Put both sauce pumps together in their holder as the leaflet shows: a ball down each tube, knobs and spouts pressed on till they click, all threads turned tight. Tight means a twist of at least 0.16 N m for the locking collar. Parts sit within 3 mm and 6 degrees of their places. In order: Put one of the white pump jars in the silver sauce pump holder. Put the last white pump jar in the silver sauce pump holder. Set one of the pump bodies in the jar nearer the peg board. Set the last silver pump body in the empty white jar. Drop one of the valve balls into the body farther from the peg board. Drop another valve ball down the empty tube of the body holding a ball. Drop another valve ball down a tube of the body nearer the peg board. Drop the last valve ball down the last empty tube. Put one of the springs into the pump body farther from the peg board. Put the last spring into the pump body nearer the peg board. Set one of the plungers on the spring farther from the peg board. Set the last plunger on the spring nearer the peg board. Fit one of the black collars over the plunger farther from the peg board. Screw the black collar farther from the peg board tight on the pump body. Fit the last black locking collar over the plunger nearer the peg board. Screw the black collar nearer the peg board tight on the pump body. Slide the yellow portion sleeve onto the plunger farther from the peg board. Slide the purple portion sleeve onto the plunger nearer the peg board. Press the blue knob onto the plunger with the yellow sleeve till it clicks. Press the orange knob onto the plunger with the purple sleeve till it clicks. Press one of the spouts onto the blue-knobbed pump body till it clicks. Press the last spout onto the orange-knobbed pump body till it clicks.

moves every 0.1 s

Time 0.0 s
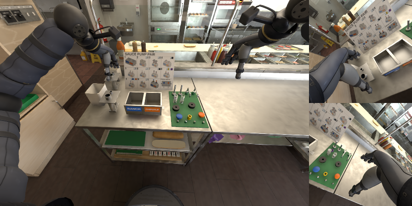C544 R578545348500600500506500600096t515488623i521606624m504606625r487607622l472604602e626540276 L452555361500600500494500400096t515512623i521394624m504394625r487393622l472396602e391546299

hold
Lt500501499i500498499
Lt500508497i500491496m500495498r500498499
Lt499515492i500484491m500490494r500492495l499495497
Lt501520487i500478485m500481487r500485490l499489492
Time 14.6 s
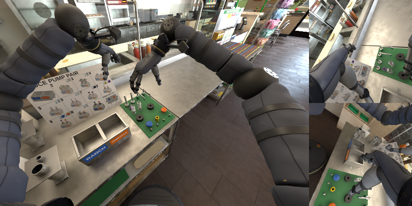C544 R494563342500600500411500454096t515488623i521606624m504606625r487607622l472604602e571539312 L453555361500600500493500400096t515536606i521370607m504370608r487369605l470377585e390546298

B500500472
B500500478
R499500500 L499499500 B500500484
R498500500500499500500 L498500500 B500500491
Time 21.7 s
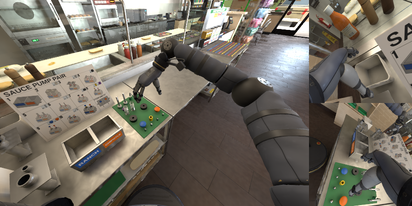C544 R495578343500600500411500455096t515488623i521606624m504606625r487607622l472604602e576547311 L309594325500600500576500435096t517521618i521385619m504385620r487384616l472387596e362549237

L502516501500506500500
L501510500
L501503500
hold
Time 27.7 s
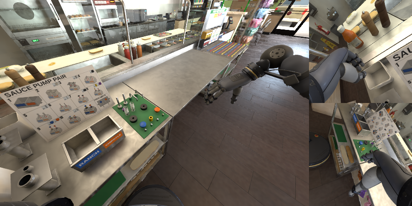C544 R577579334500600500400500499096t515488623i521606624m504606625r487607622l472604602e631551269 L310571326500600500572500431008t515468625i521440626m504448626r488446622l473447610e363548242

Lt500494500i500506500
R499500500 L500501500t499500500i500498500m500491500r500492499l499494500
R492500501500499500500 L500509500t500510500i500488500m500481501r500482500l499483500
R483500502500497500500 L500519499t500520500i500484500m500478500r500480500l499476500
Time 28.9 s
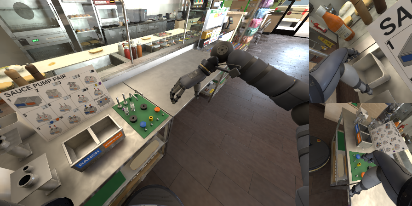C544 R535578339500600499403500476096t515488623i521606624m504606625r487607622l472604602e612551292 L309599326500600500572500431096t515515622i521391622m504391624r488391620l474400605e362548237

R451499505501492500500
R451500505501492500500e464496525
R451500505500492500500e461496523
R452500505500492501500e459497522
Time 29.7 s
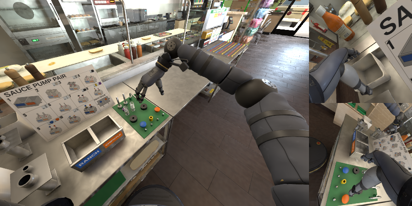C544 R497578343500600500410500456096t515488623i521606624m504606625r487607622l472604602e579548310 L309599326500600500572500431096t515515621i521391622m504390624r488390620l474400604e363549236

R490499501500498501500
R498500500500499500500
L501500500
hold
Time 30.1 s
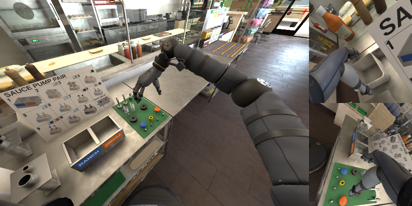C544 R495578343500600500411500455096t515488623i521606624m504606625r487607622l472604602e575548311 L309599326500600500572500431096t515515621i521391622m504390624r488390620l474400604e362548237

hold
hold
hold
L500500499
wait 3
L495502498500498500500
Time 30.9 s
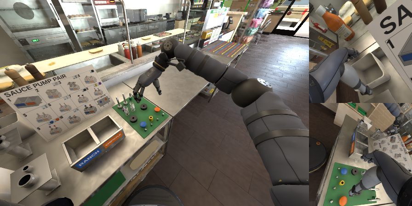C544 R495578343500600500411500455096t515488623i521606624m504606625r487607622l472604602e576548311 L309599326500600500572500431096t515515621i521391622m504390624r488390620l473399604e362548236

L492506496500497500500
L494514497500498500500
L498520499
L500521500
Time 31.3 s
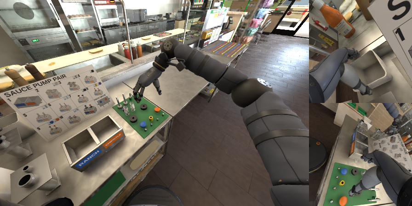C544 R495578343500600500411500455096t515488623i521606624m504606625r487607622l472604602e576548311 L307605325500600500574500433096t515515621i521391622m504390624r488390620l473399604e362549237

L500517500
L500509500
L501505499
hold
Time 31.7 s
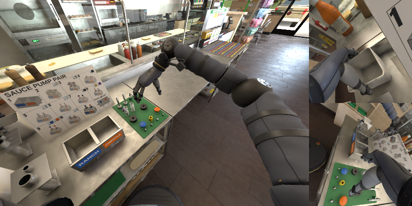C544 R495578343500600500411500455096t515488623i521606624m504606625r487607622l472604602e575548312 L306608325499600501574501433096t515515621i521391622m504389623r488390620l473399604e362549238

hold
Lt500498501i500504502m500505502r500504502l499504502
L501503499t500496502i500505502m500505502l499505503
L502504498i500503502r500504501l499505502
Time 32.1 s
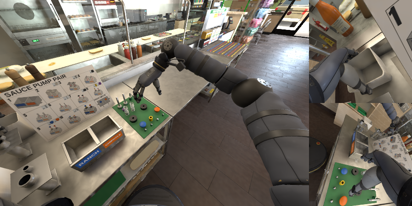C544 R495578343500600500411500455096t515488623i521606624m504606625r487607622l472604602e575548311 L307608325499600501574502433096t515514622i521393623m504389624r488393621l473403606e362549237

Lt500496502i500499500m500506502r500505500l499505502
Lt500501499i500498499r500505500l500502501
L501505498m500507502r500505500l500504502
Lr500500501l500512503
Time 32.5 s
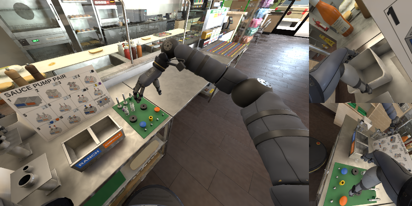C544 R495578343500600500411500455096t515488623i521606624m504606625r487607622l472604602e575548311 L307608324498600501574502433096t515513622i521391623m503390624r488398621l472405607e362549237

Lt500501500m501507501r500499500l500504501
Lt500502500l500504501
Lt500498501i500502501m500501500r500499500l500490496
L501505499t500492502i500504501r500501500
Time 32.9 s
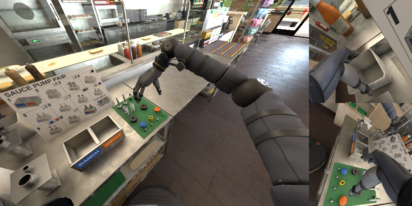C544 R495578343500600500411500455096t515488623i521606624m504606625r487607622l472604602e575548311 L307608324498600501574502433096t515516621i521393624m504393624r488397622l473406607e362549237

L501502499r500501500l499494497
L501500499t500493502i500505502m500504502
L501499498t500492503i500508503m500509502l500503502
L502500497
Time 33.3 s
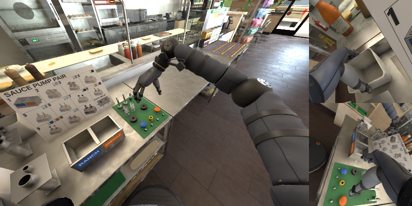C544 R495578343500600500411500455096t515488623i521606624m504606625r487607622l472604602e576548311 L308608324499600501574501433096t515512623i521394624m504392625r488397622l472401605e362548236

L503501498t500494502i500508502
L502503499t501493502i499507502m500501500
L500505499t501494502
L500507499t501494502i500506502m500499500
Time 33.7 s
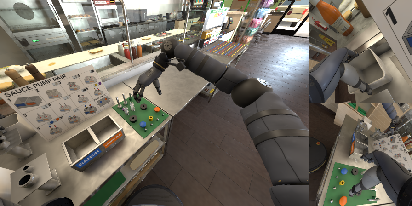C544 R495578343500600500411500455096t515488623i521606624m504606625r487607622l472604602e575548311 L308608324499600501574501433096t515515622i521394624m504399626r488398622l472403606e362548236

Lt501494502i500505502
Lt501494502
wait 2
Ll499495497
Ll498497499
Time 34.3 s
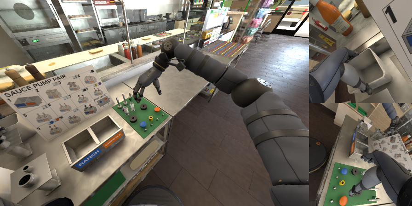C544 R495578343500600500411500455096t515488623i521606624m504606625r487607622l472604602e575548311 L308608324499600501574501433096t515514622i521394624m504398626r488398622l472402606e362548236

Lt501496501l498497499
Ll498496498
Ll499498499
Lt500496501
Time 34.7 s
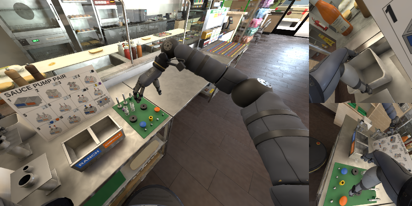C544 R495578343500600500411500455096t515488623i521606624m504606625r487607622l472604602e575548311 L308609323500600501574501433096t515514622i521394624m504398626r488398622l470397603e362548236

Ll499498499
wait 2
R508500500500502500500 Lt500493502i500501500m500504499r500505500l503504502
R519500498500503500500 Ll503504502
R532500497500505500500 Lr500501500
